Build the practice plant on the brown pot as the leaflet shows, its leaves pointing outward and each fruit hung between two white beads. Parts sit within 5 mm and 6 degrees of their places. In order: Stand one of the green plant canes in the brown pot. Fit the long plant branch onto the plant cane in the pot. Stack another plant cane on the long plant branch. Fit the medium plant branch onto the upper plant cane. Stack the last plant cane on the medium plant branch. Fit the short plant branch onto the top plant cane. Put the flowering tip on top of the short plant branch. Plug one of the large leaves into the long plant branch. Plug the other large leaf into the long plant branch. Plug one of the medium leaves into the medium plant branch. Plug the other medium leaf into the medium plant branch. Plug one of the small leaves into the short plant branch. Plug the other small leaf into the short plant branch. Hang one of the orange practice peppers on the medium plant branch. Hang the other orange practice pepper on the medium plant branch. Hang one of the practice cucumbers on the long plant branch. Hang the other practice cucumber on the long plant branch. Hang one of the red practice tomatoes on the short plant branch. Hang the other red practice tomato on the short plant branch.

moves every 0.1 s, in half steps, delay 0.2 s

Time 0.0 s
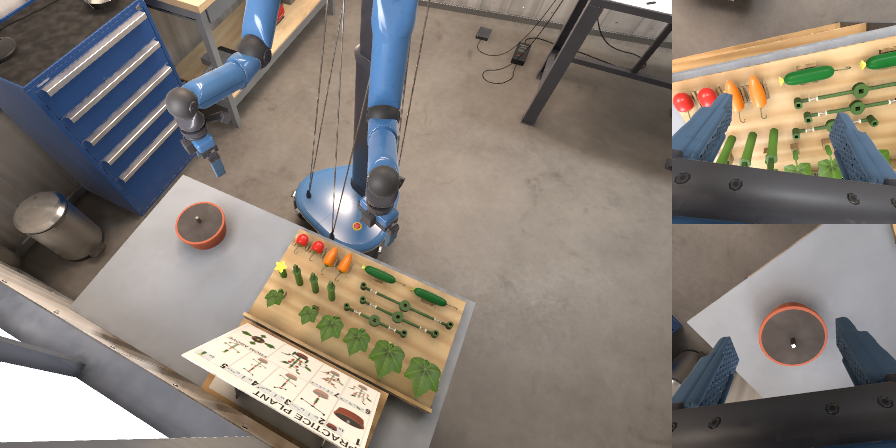C560 R401718427500600500566500425094e435676498 L522730376500600500566500425094e529695452

hold
L491498517497500497500
L477498540495502494500
L465496562493502493500
R500498503 L456494576493502493500
L454494583493502493500
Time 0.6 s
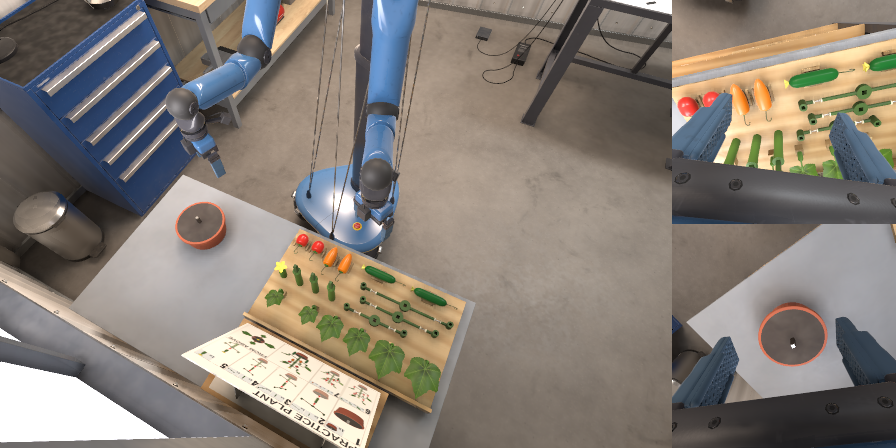C560 R401718427500600500566500425094e434676498 L517730384504600497565495425094e529696461

L454496586495500494500
L454498586497498497500
L456498588499498499500
L459498588500498503500
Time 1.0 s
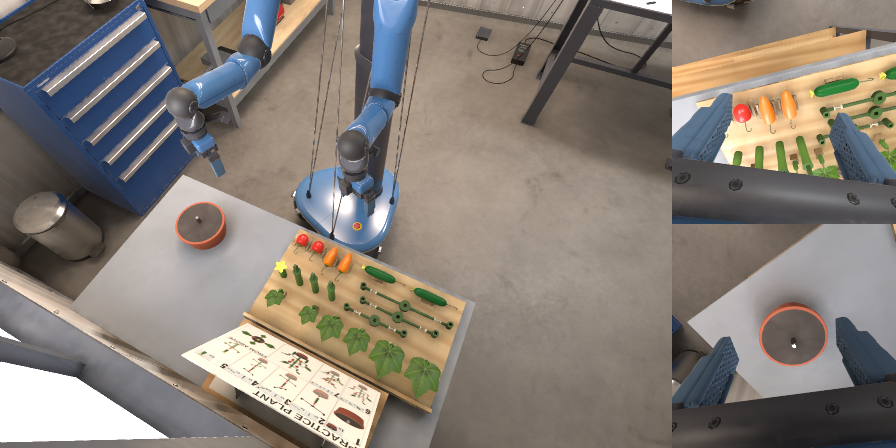C560 R401718428500600500566500425094e434676498 L507729403509599492565488425094e533696476

L461498591503496506500
L464500593508496509500
L465504592511498512500
L473506583511502512500
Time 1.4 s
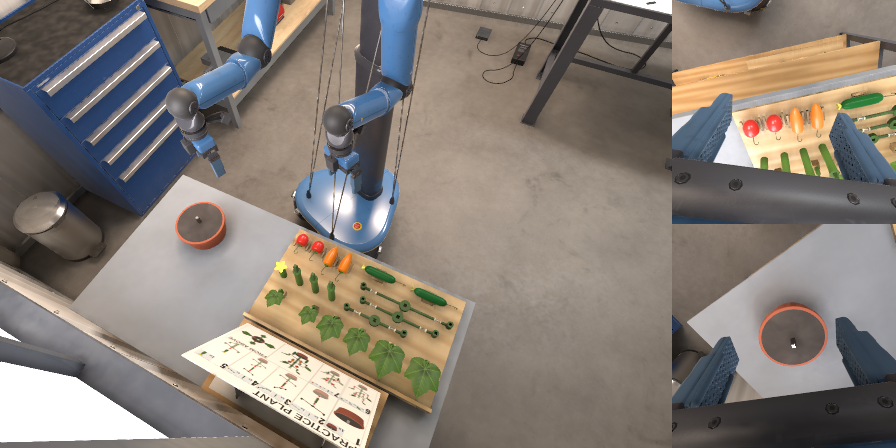C560 R401718427500600500566500425094e434676498 L499728423506600494567491426094e543694486

L479508569510504507500
L486506543507502504500
L494504517
hold
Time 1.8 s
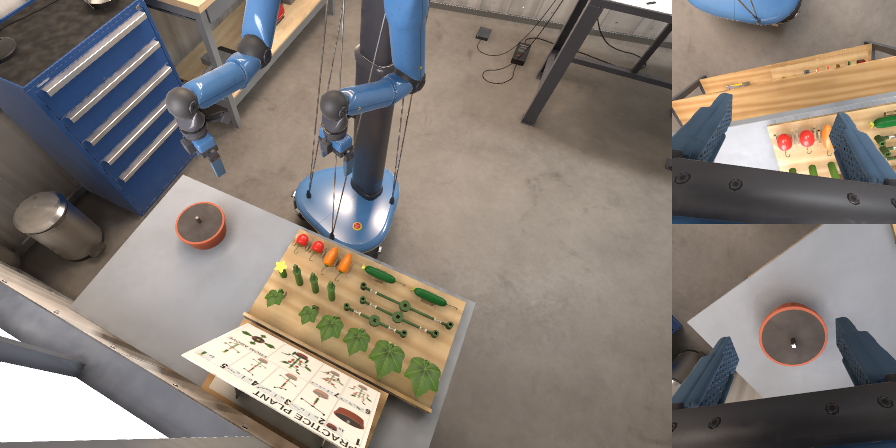C560 R401718428500600500566500425094e435676498 L494730437501600499566499425094e552692488

L500500500
hold
B501502502
B503509509
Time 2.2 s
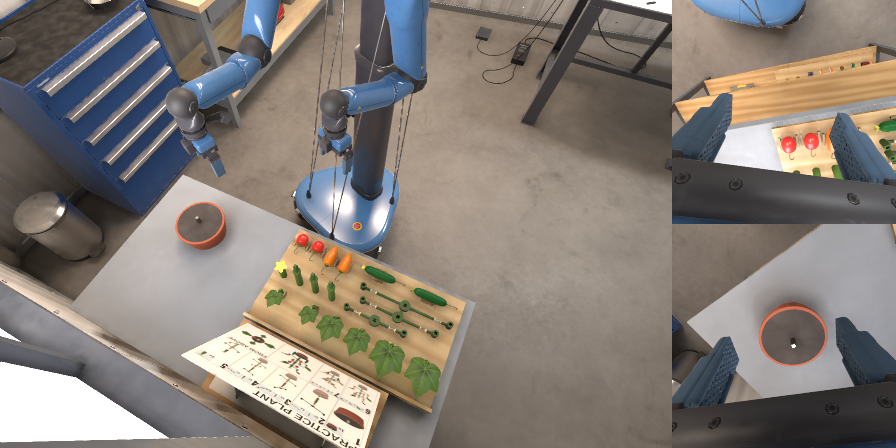C560 R401718427500600500566500425094e435676498 L494730438500600500566500425094e552692489

B506518518
B509527527
B511535535
B513542543
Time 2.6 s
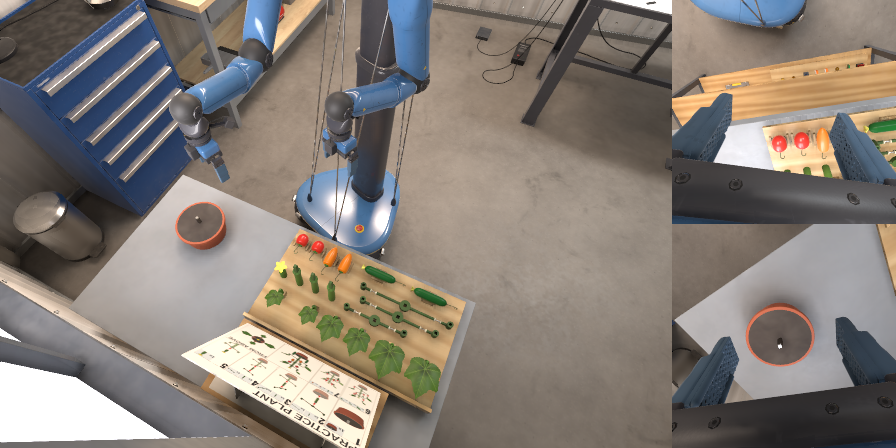C560 R409718417500600499570499429094e439676488 L501729431500600499570499429094e556692484

B514549550
B516555555
B517559559
B517562564
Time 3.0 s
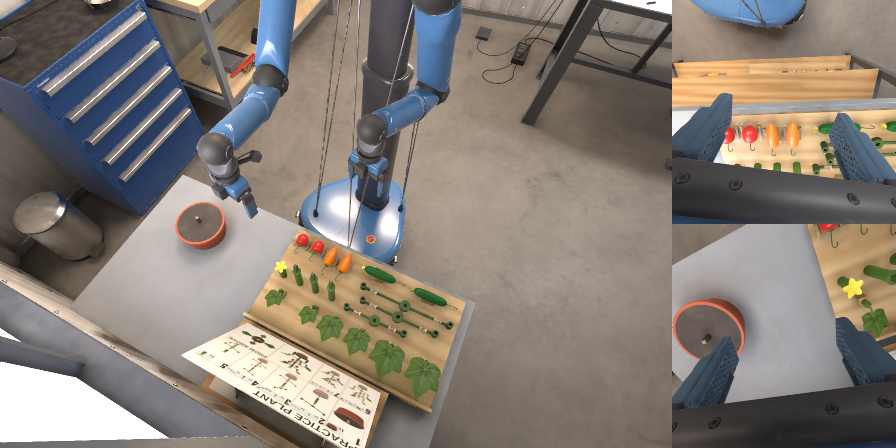C560 R436718382500600500580500440094e455676458 L525730410500600500580500440094e572692472

B517564566
B518566567
B519565566
B518563564
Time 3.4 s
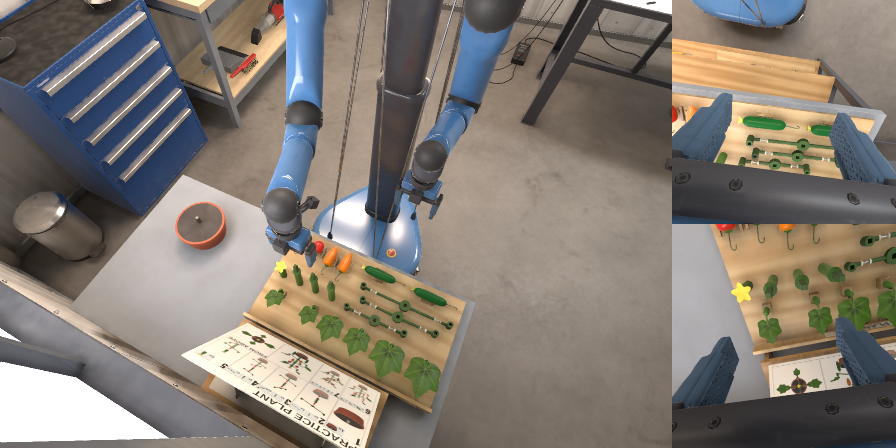C560 R480718344500600500590500457094e483676422 L561730389500600500590500457094e594692459

B517560561
B516556557
B515550552
B513545546
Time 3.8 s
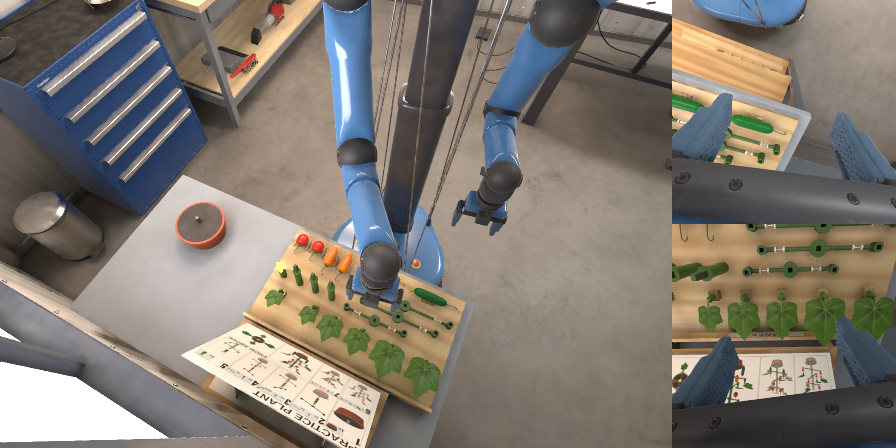C560 R527718317500600500597500474094e515676394 L599730377500600500597500475094e618692452

B512538538
B510530531
B507521522
B504512513
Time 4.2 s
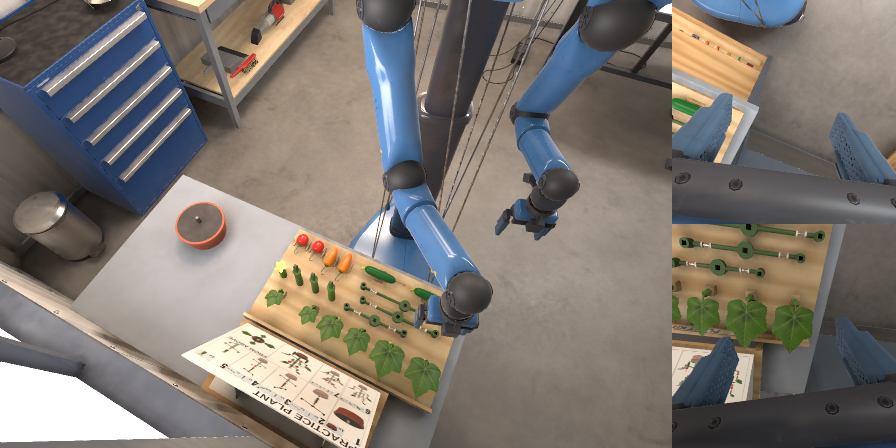C560 R561718304499600500599501487094e539676380 L624730373500600500599500487094e634692449

hold
hold
hold
hold
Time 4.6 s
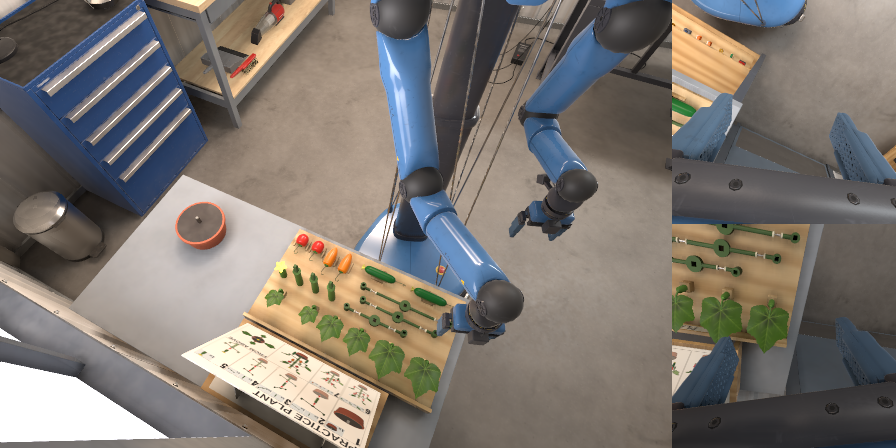C560 R566718303500600500599500489094e543676378 L628730372500600500599500489094e636692449

hold
hold
hold
hold
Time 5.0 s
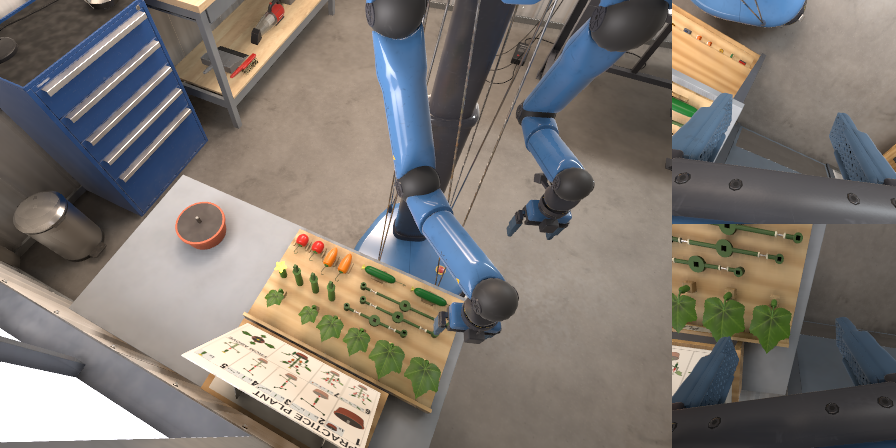C560 R566718303500600500599500489094e543676378 L628730372500600500599500489094e636692449

hold
R470506517497506500500
R441514533494512500500
R423520544492514500500
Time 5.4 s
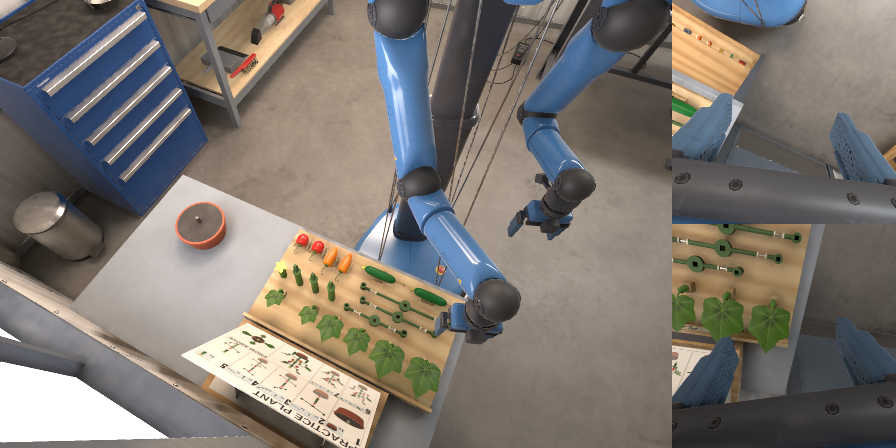C560 R564718304500600499599500487094e542678379 L628730372500600500599500489094e636692449

R416520548492514500460
R410522550493512501460
R410522550496510501460
R410522550497510500500
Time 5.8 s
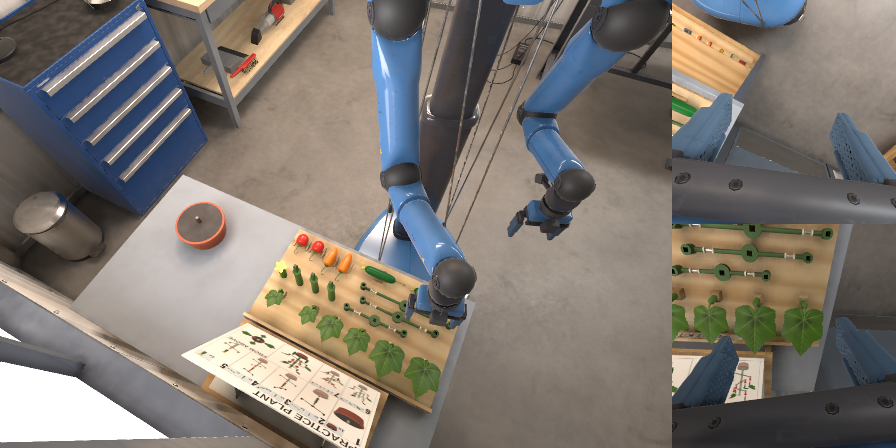C560 R545723314500600493597498477094e533688394 L628730372500600500599500489094e636692449

R410522550499510501460
R410522550500508503460
R412522552500506503469
R412522552500506500500
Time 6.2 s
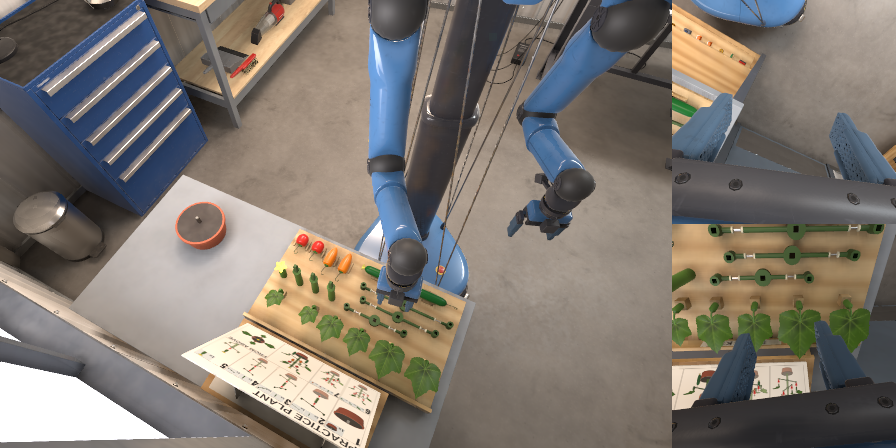C560 R525728326499600491596498470043e526693407 L628730372500600500599500489094e636692449

R410520553501506501500
R409522552501506501500
R410522550500506503500
R412522552500506503500
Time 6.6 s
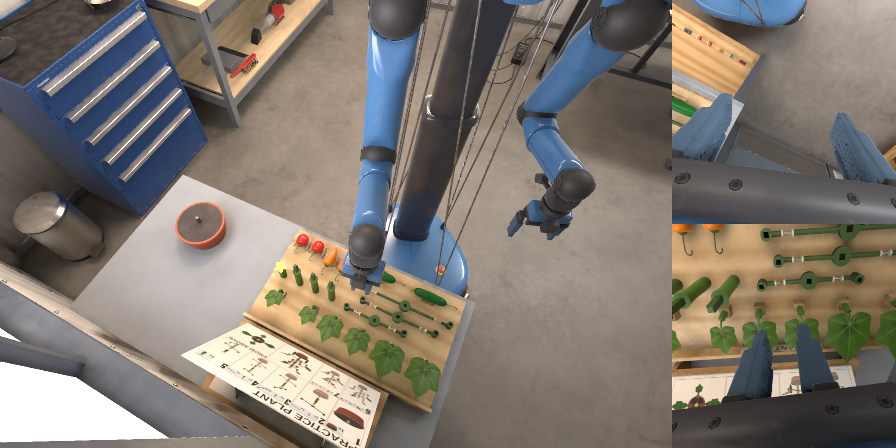C560 R505733337499600491594498466026e523695418 L628730373500600500599500489094e636692449

R412522552500506503500
R410524550500506503500
R411526548500508503500
R413528548500508503500
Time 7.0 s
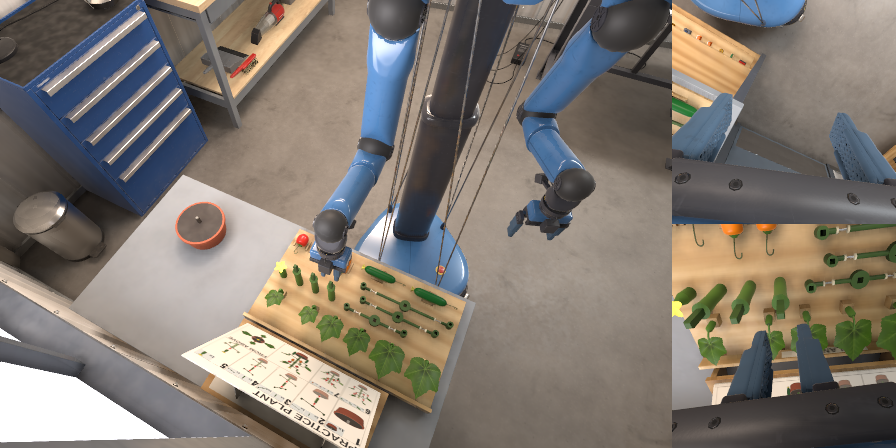C560 R486738349497600491592499462026e522696424 L628730372500600500599500489094e636692449

R416528545497508503500
R428526537497506503500
R445522526499506501500
R470514514
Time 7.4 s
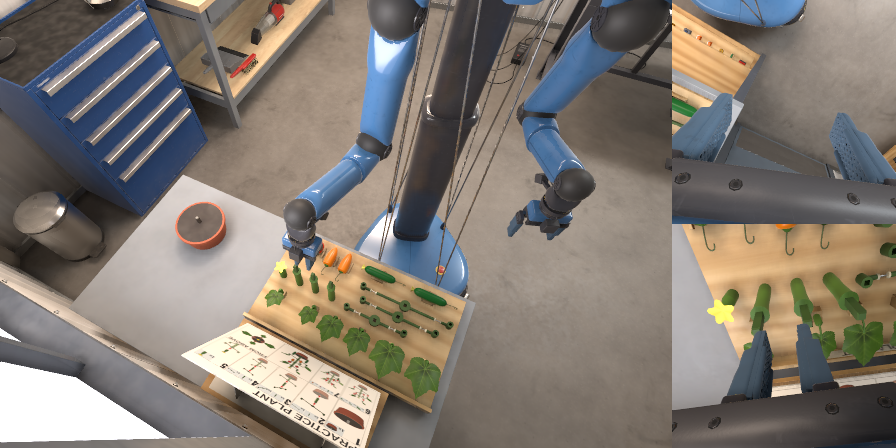C560 R468744358496599489590499457026e521696426 L628730372500600500599500489094e636692449

hold
R500500500500500503500
hold
hold
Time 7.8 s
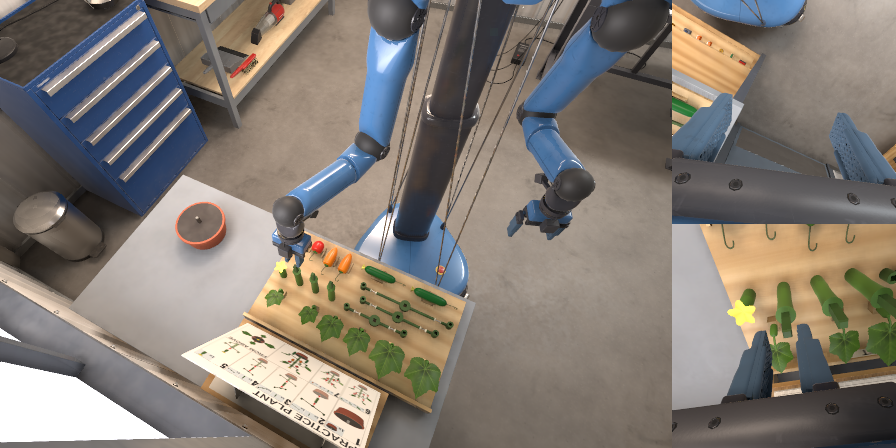C560 R464746360495599489590500455026e520696426 L628730372500600500599500489094e636692449

R500498500
hold
R500502497
R500508494
R500514494
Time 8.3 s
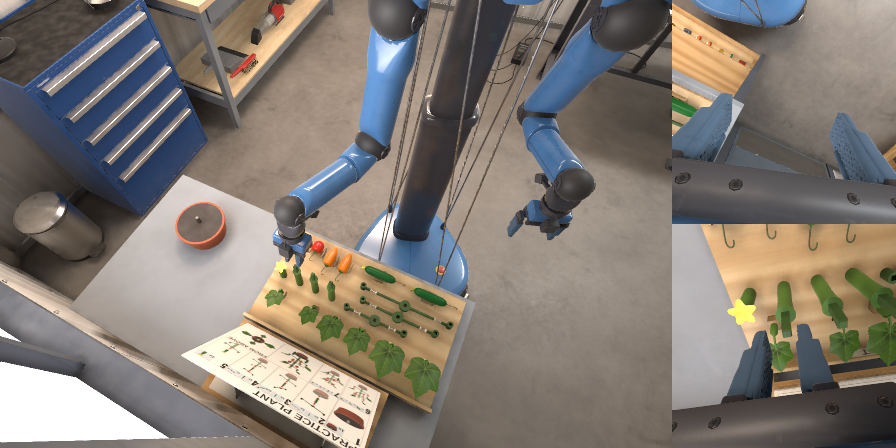C560 R464746360495599489590500455026e520696426 L628730373500600500599500489094e636692449

R500524494
R499532496
R499534496
R497530497
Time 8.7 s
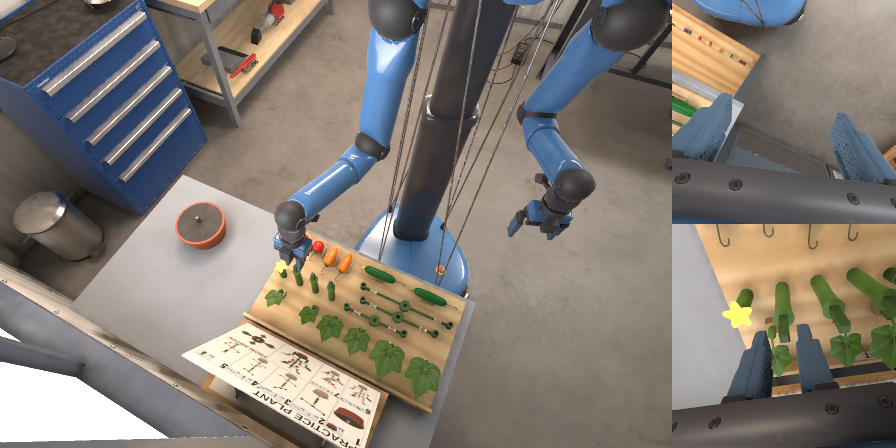C560 R464751359495599489589500455026e520696425 L628730372500600500599500489094e636692449

R499522499
R499514499
hold
hold
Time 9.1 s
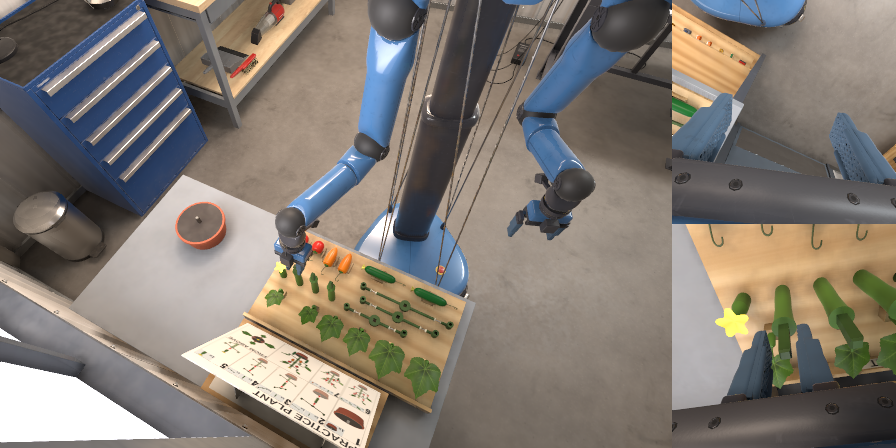C560 R464756358495599489590500455026e519696425 L628730372500600500599500489094e636692449

R500498500500500500474
hold
hold
hold
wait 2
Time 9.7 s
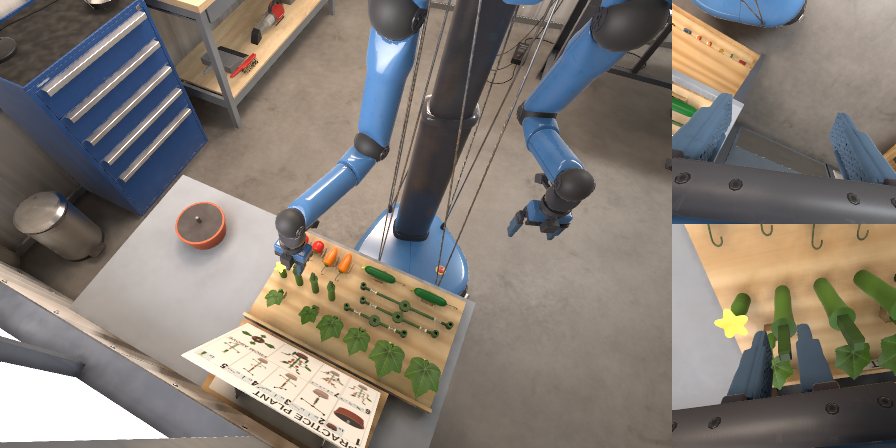C560 R463756358495599489590500455017e519696425 L628730372500600500599500489094e636692449

hold
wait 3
R500490500
R500480500
R501468501
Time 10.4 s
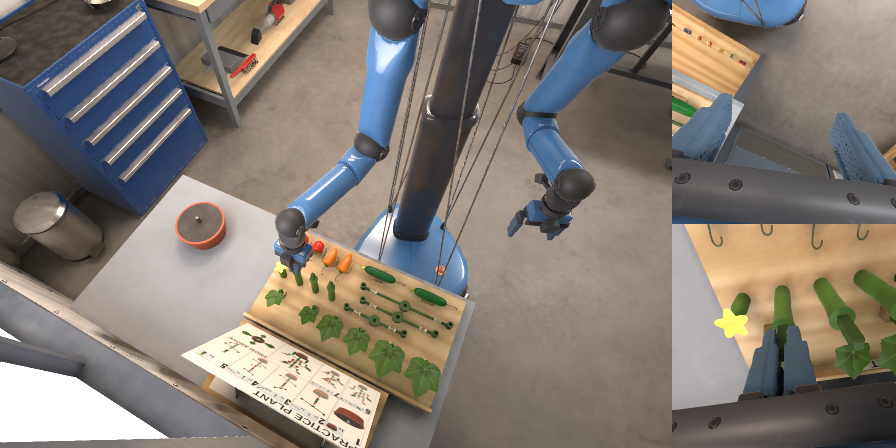C560 R463756358495599489590500455009e519696425 L628730372500600500599500489094e636692449

R499454501499500499500
R486434505489498491500
R467418512478496485500
R444424525478496485500
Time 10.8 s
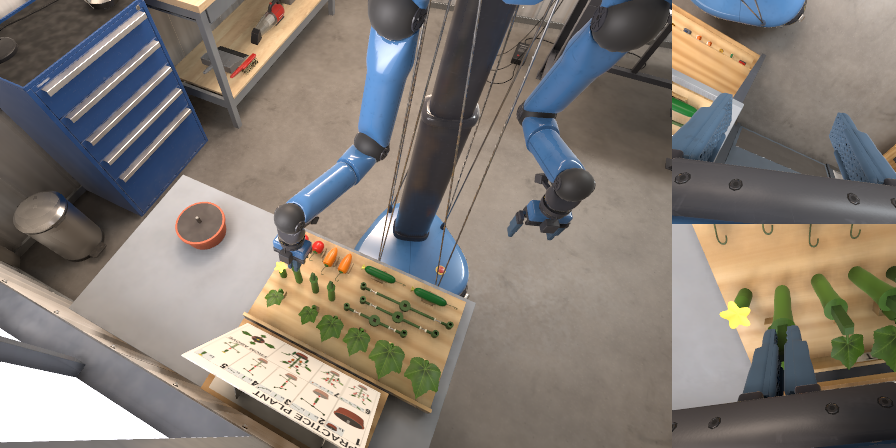C560 R463747358496599487590498456009e519696425 L628730372500600500599500489094e636692449

R427440536485498490500
R415460544492500494500
R409474549496502498500
R409482552500504500500
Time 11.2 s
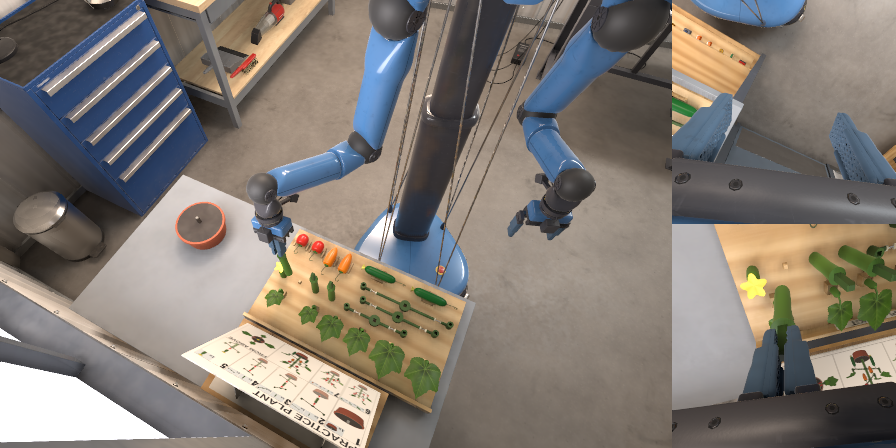C560 R450732365506596473590483459009e510695423 L628730373500600500599500489094e636692449

R410488556501504501500
R409492560504506504500
R409494560507506507500
R407496562508506506500
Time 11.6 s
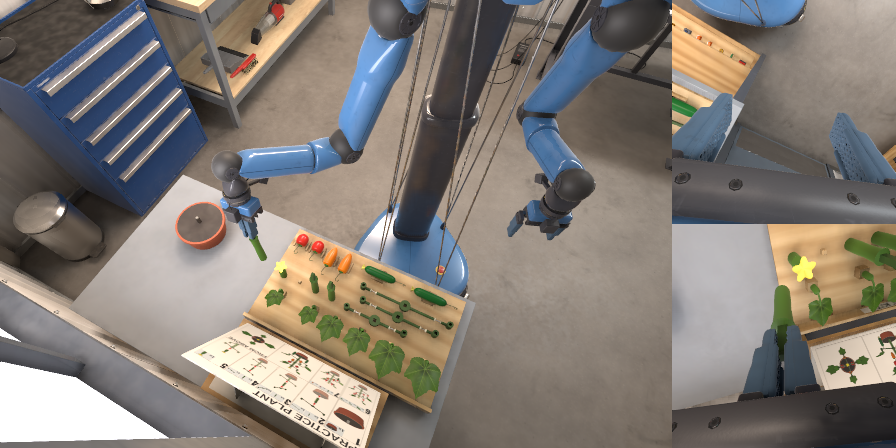C560 R430729376505596472589483457009e497691422 L628730372500600500599500489094e636692449

R407496562508508506500
R407496559510510507500
R406496557512510508500
R406496555512508508500
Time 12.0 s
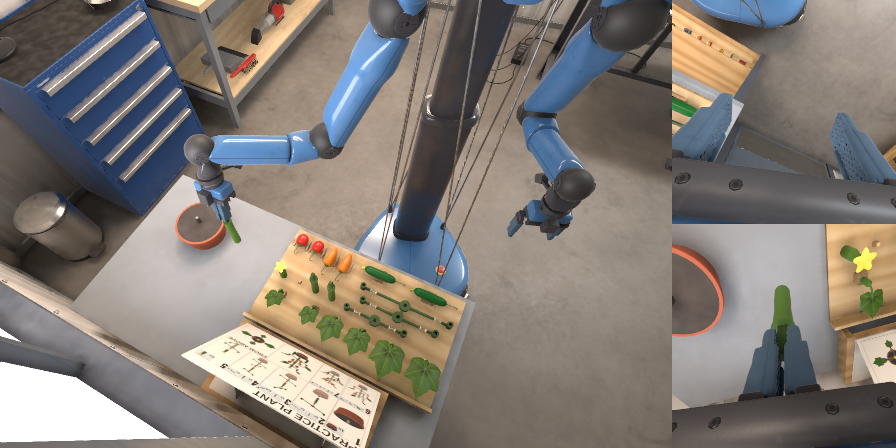C560 R409728390500597478587489451009e483685423 L628730372500600500599500489094e636692449

R410498550512508508500
R425502543513508505500
R441504533508508503500
R467510517
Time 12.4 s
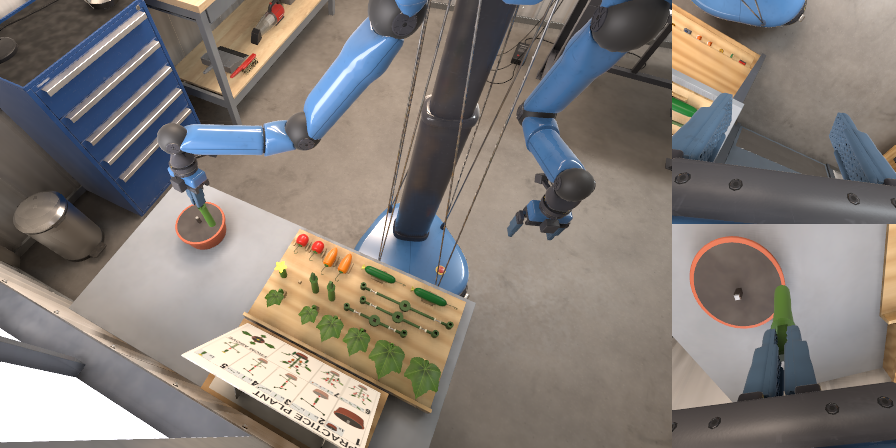C560 R389728402495599487584497445009e469676423 L628730372500600500599500489094e636692449

R490512504501502501500
R500508500
hold
hold
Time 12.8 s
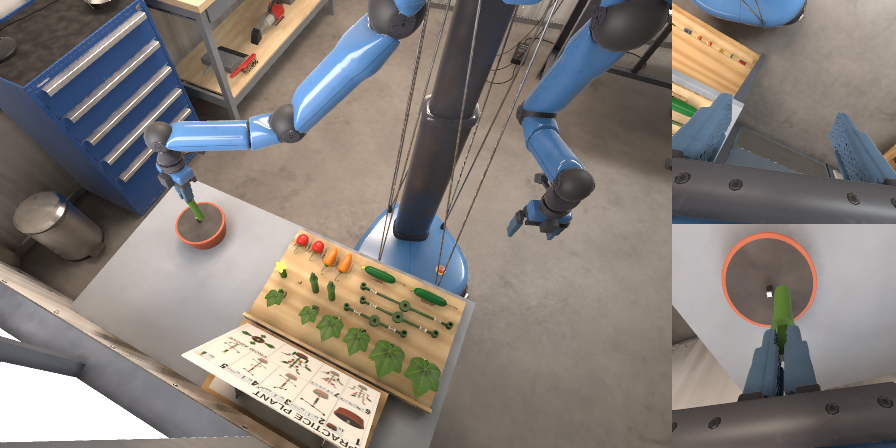C560 R383730405494599490582499443009e466673424 L628730373500600500599500489094e636692449

hold
R490502504
R478504509501500501500
R476502509
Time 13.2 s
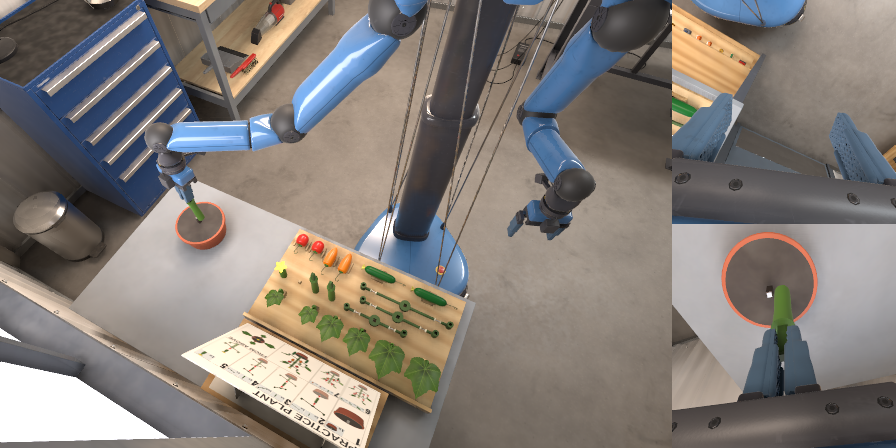C560 R383730405494599490582499443009e465673424 L628730372500600500599500489094e636692449

R481502506
R490504504
R499508501
R500508500
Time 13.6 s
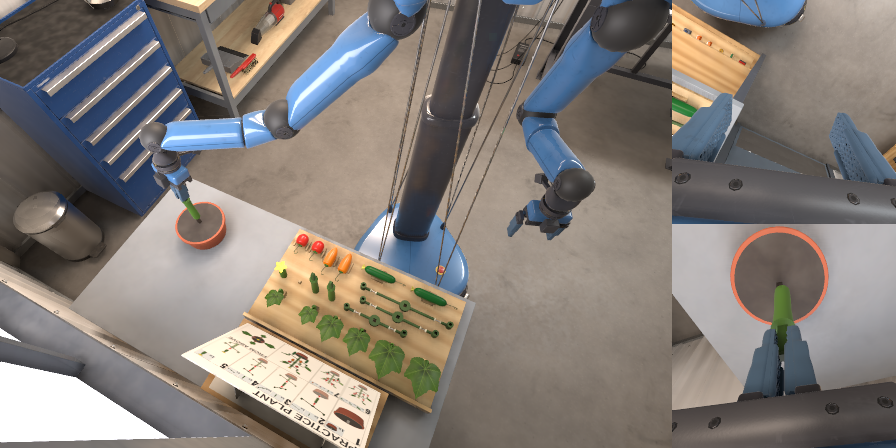C560 R378731407493599490582500443009e461669424 L628730372500600500599500489094e636692449

R501510499
R500510500
R500512500
R500516500
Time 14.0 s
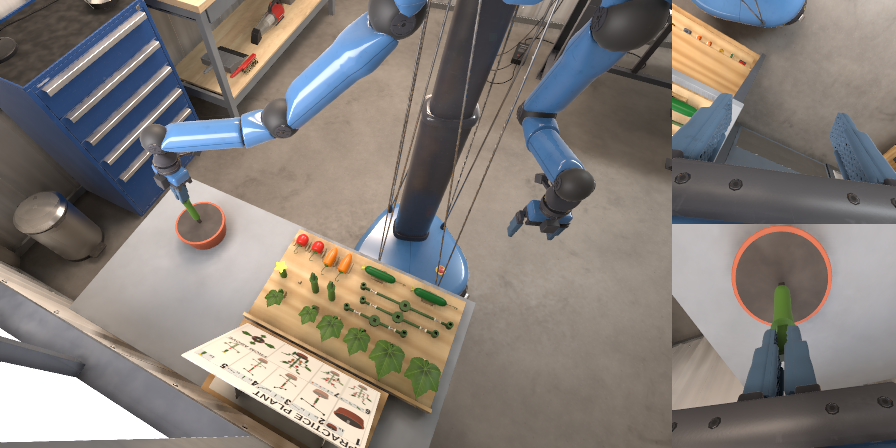C560 R378733407493599490582500443009e461669424 L628730372500600500599500489094e636692449

R500522500
R500524500
R500522500
R501516501
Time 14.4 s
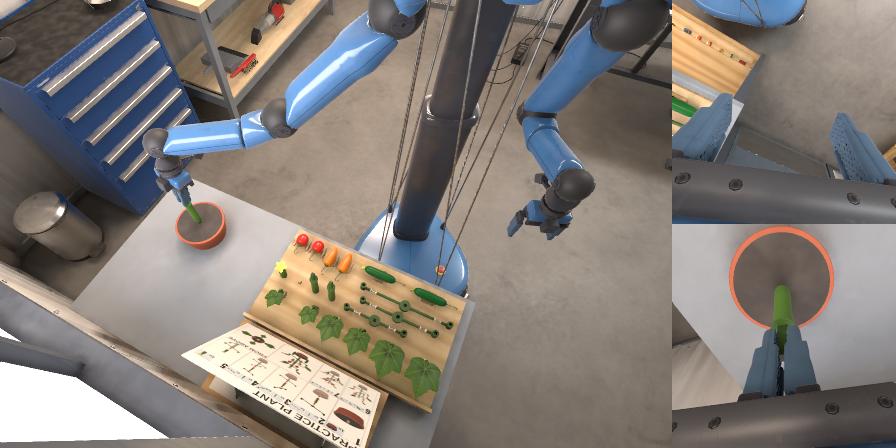C560 R378738407493599490582500443009e460668424 L628730372500600500599500489094e636692449

R501508501
R500504500
hold
hold
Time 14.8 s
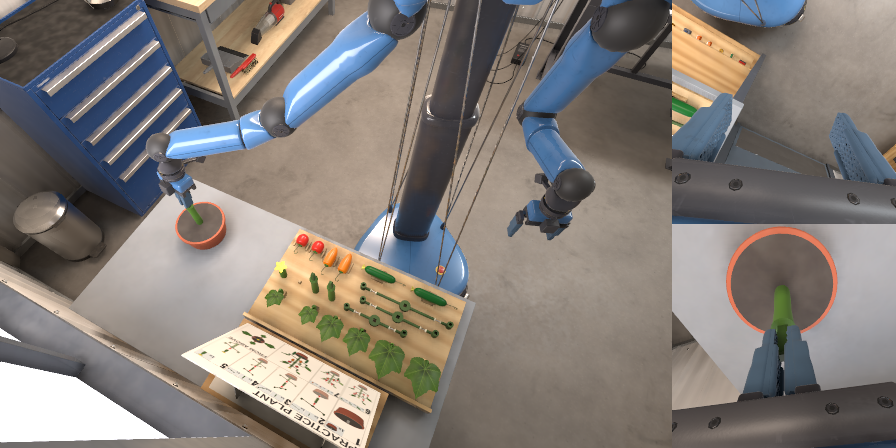C560 R378741407493599490582500443009e460668424 L628730372500600500599500489094e636692449

hold
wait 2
R501502499
hold
hold
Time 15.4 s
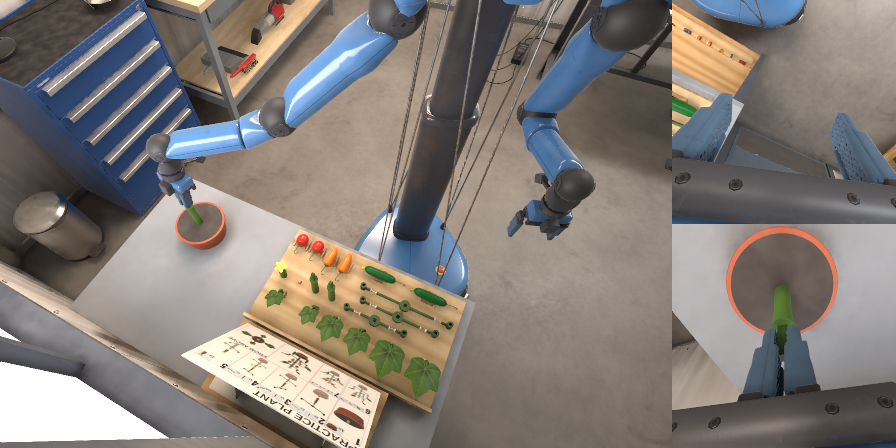C560 R378741407493599490582500443009e460668424 L628730373500600500599500489094e636692449

hold
R501502499499500499515
hold
hold
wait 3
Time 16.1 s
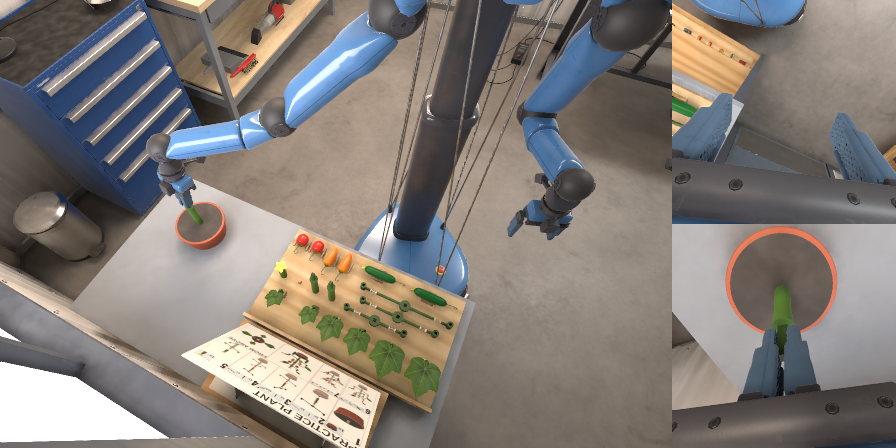C560 R378741407493599490582500443012e460668424 L628730373500600500599500489094e636692449

hold
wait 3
R499498501
hold
R500498500
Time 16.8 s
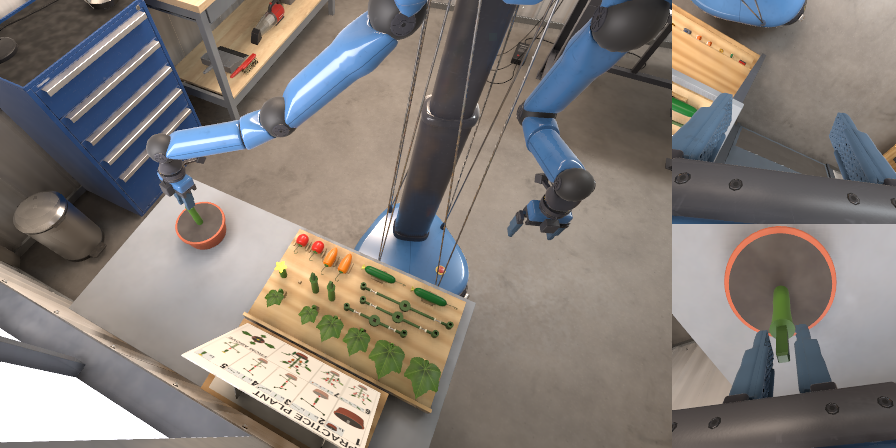C560 R378741407493599490582500443024e460667424 L628730372500600500599500489094e636692449

hold
hold
R501490501
R503478503
R504464504
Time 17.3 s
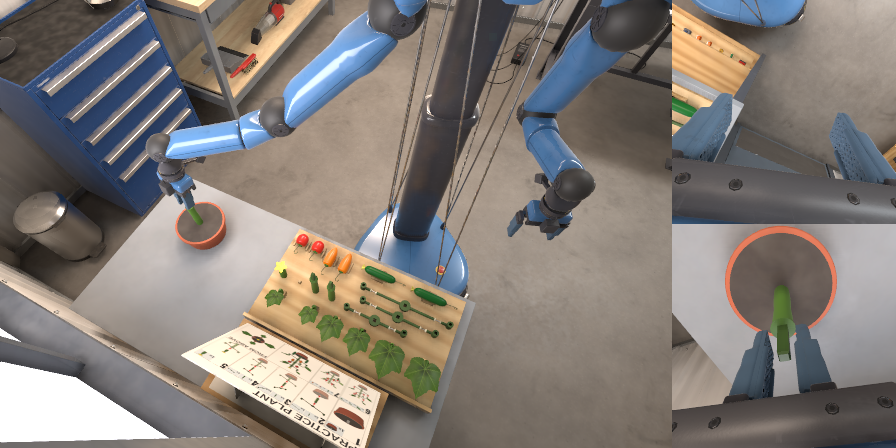C560 R378741407493599490582500443024e460668424 L628730372500600500599500489094e636692449

R508454503501502501500
R534452493503510500500
R566456480503520497500
R589476469503522497500
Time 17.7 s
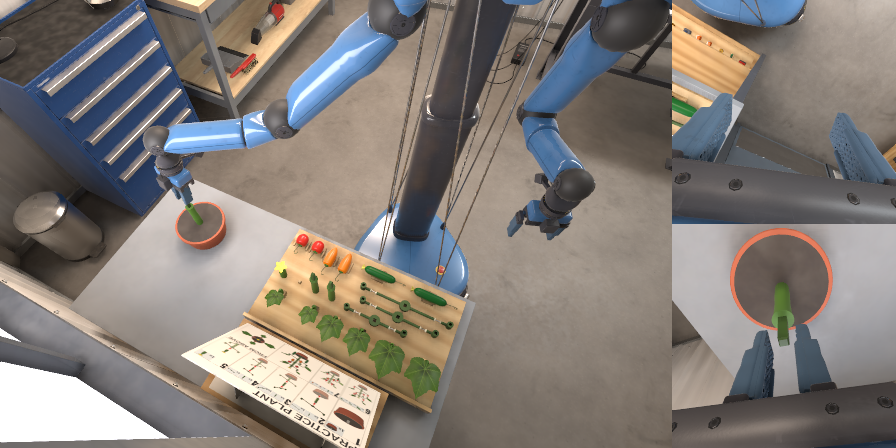C560 R380732408492599491581501441024e465673424 L628730373500600500599500489094e636692449

R602498463503520494515
R606514459502520493500
R603522459502518493500
R602526457500518492500
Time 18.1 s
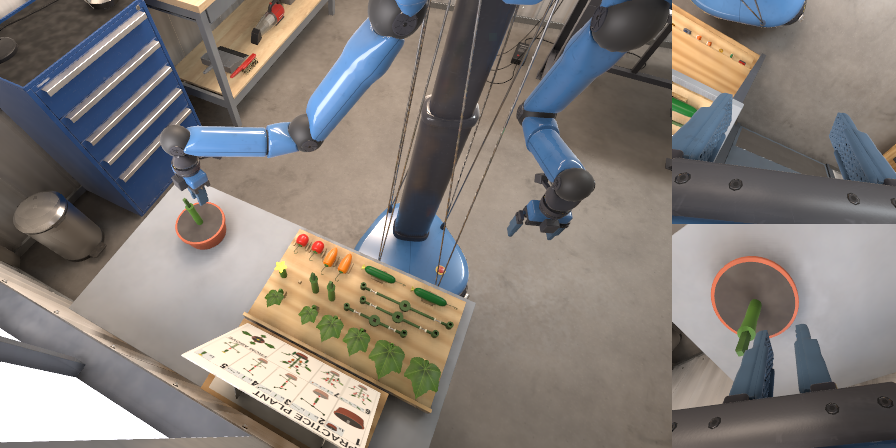C560 R400728400493600494571500430024e482685422 L628730372500600500599500489094e636692449

R601528458500518492500
R601530458502518493500
R602530457502516493500
R602530457500516492500
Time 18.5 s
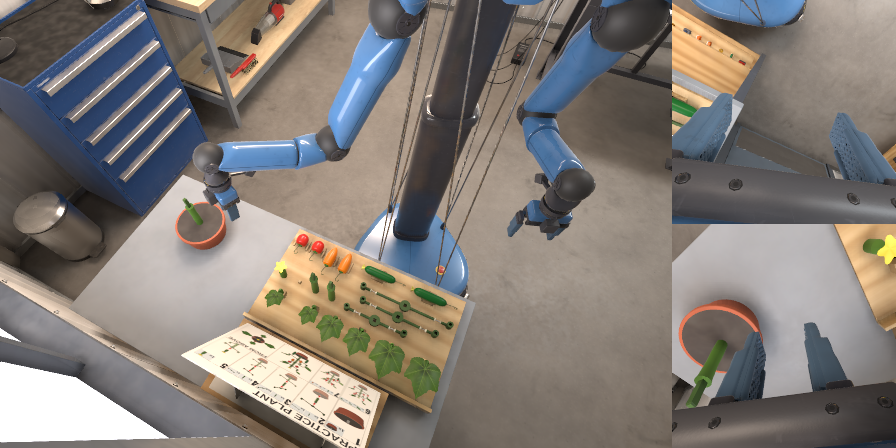C560 R422734391497600495560498420039e499692422 L628730372500600500599500489094e636692449

R599530460500518492500
R599532460502518493500
R599532460502516493500
R599530460502516493500
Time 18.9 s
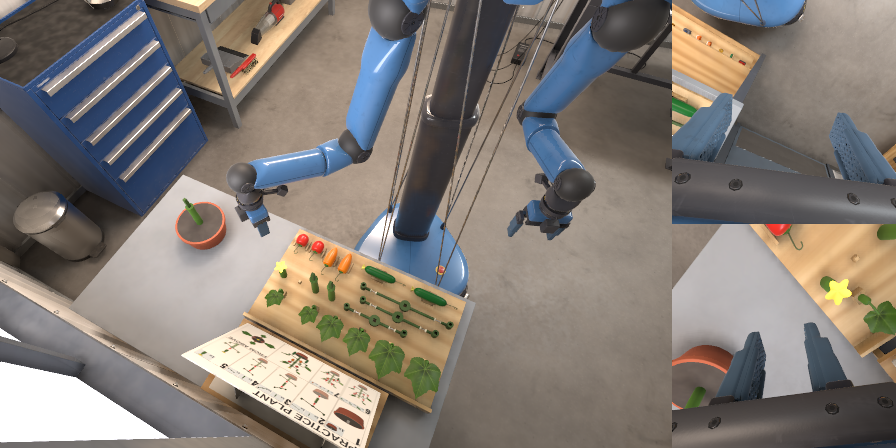C560 R444741382502600497549496413039e513695424 L628730372500600500599500489094e636692449

R599530457502516493500
R599530457503516494500
R598530458503516494500
R599530460502514493500
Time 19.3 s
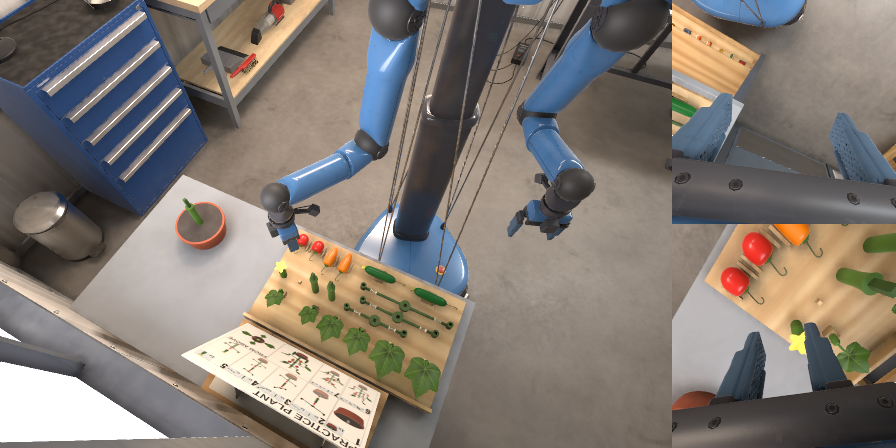C560 R466748373506600498538496407039e522696429 L628730373500600500599500489094e636692449

R598530458502514493500
R599532457503516494500
R599530457503516494500
R598528458502514496500
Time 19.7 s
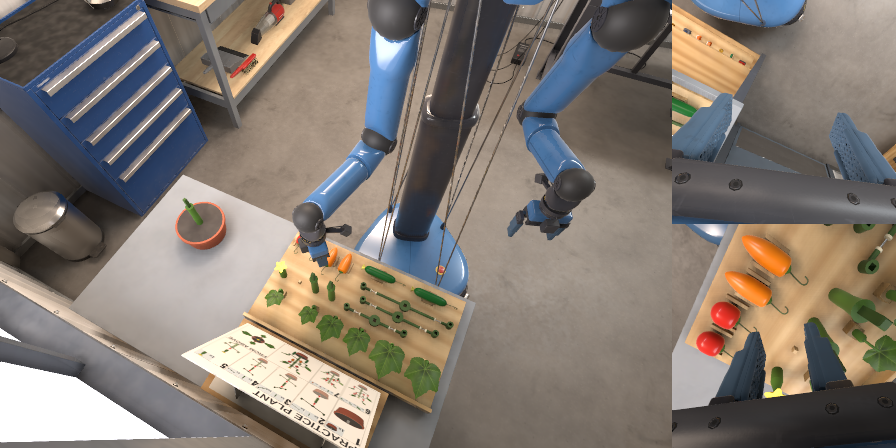C560 R488754364510600500526498404039e525697431 L628730372500600500599500489094e636692449

R599528457502512496500
R599530457502512496500
R598530455502514496500
R598530455502514496500
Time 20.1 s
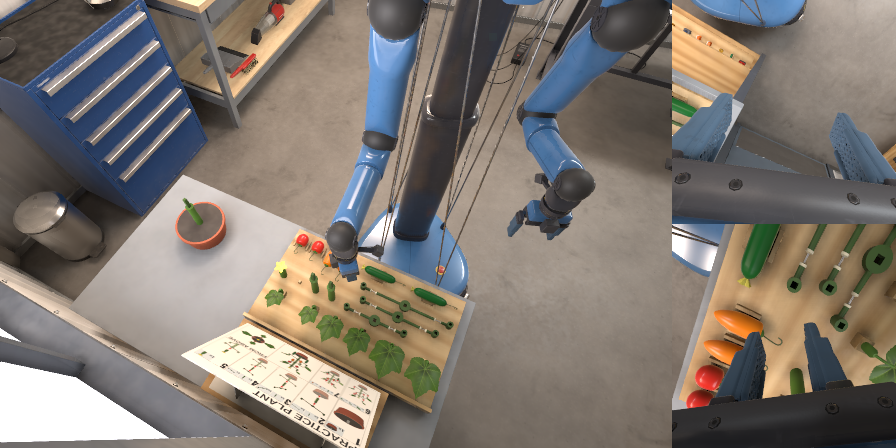C560 R510761355512599502516500401039e525697430 L628730372500600500599500489094e636692449

R598530455500512497500
R598530455499512499500
R594528457499510499500
R579524465499508499500
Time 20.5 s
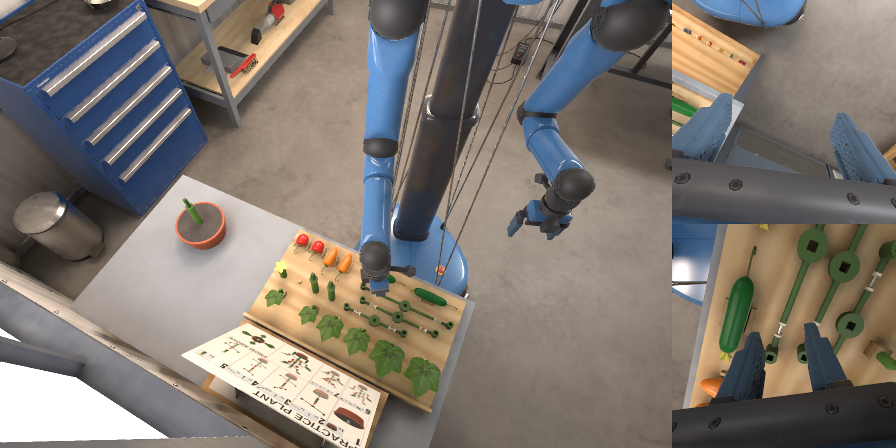C560 R532768345513599502506501400039e526696422 L628730372500600500599500489094e636692449

R562520473497508497500
R535512484
hold
hold
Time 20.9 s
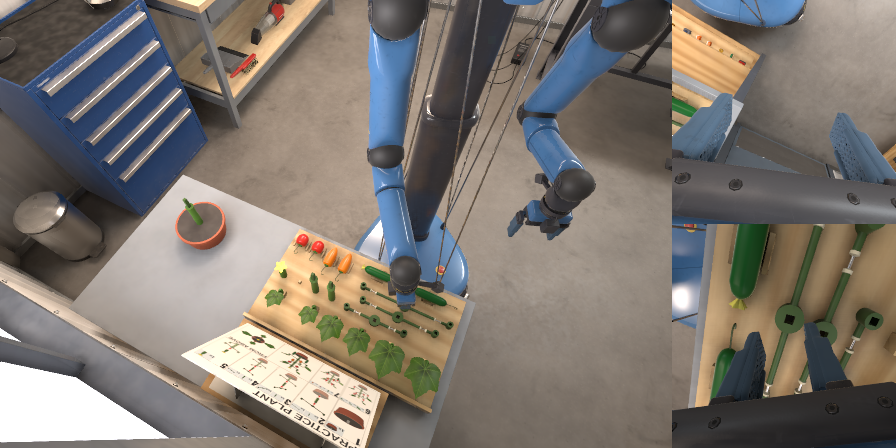C560 R547773339514599500500500400039e529695415 L628730372500600500599500489094e636692449

hold
hold
R501514499
R503530497
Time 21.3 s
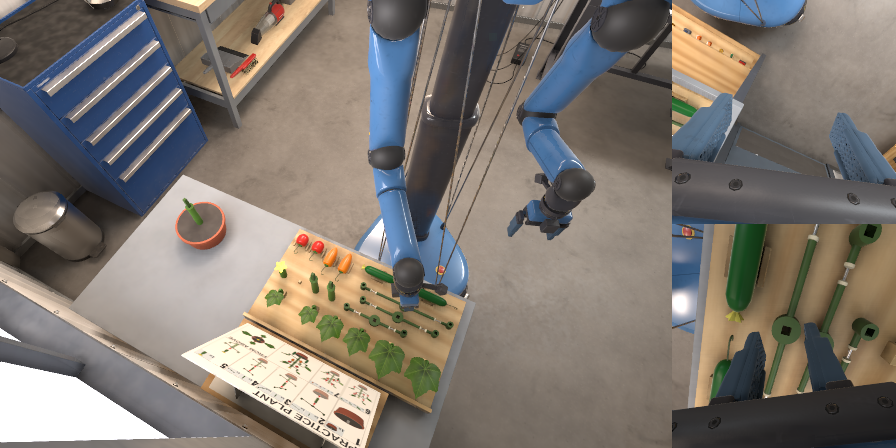C560 R548773339514599500500500400039e529695415 L628730373500600500599500489094e636692449

R504538499
R504536499
R504530499
R504522502
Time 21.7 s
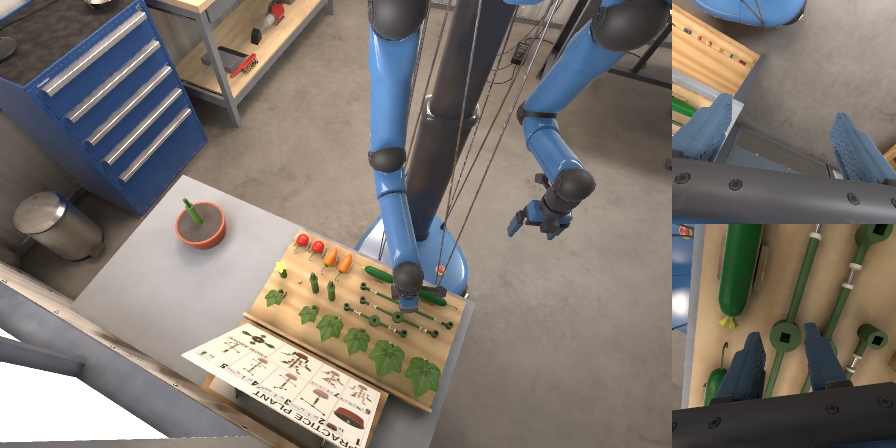C560 R548780338514599500500500400039e529694412 L628730372500600500599500489094e636692449

R503512500
R501506499
hold
hold
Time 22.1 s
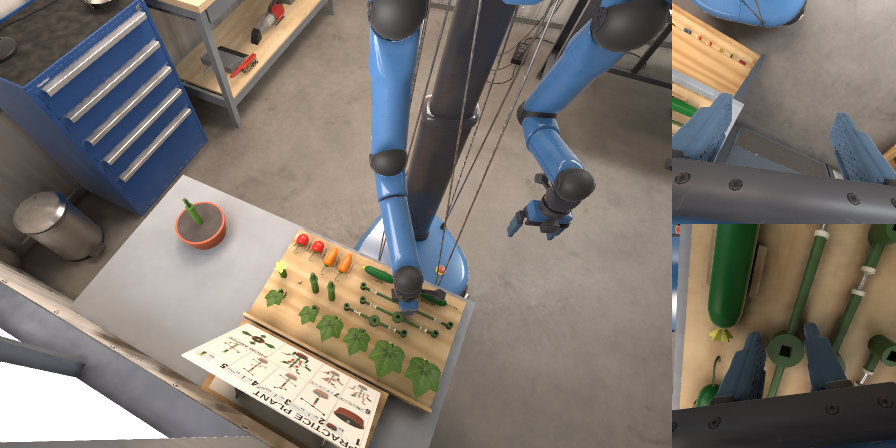C560 R549784338514599500500500400039e530694410 L628730372500600500599500489094e636692449

R499500501500500500461
hold
hold
hold
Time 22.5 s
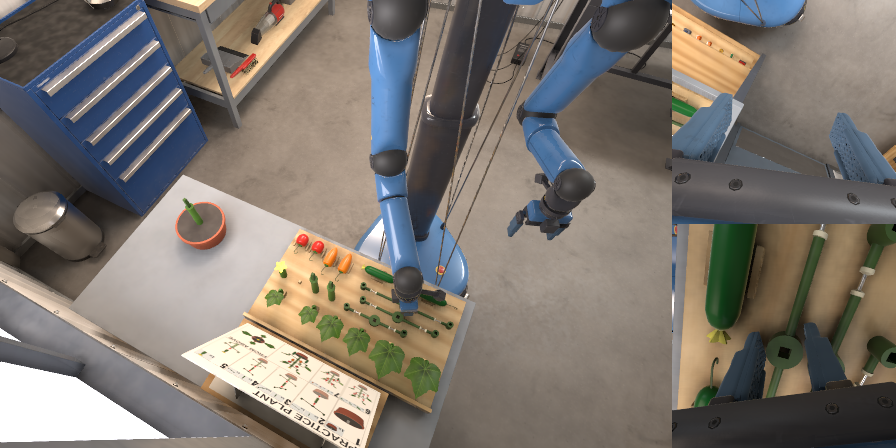C560 R549784338514599500500500400039e530694411 L628730372500600500599500489094e636692449

hold
hold
hold
hold
